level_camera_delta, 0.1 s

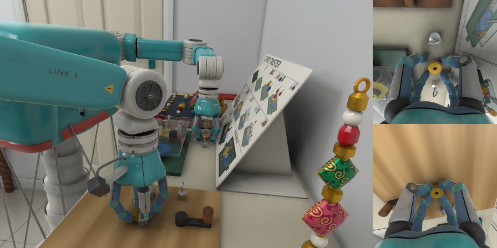R -69 290 341, 0 100 0, -33 0 94, 19, tips 0 -14 122, 18 0 123, 0 18 123, -14 0 122. L 71 300 720, 0 100 0, 78 0 62, 39, tips 0 27 123, 26 0 123, 0 -26 123, -26 0 123. Base. Camera 314, 1 34 94, 100 -3 0

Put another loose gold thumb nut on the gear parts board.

R501504500500500500486t500505498i488501495m501489495r509501496 L500500500500500500501t500499500i500500500m500500500r500500500 B500500500
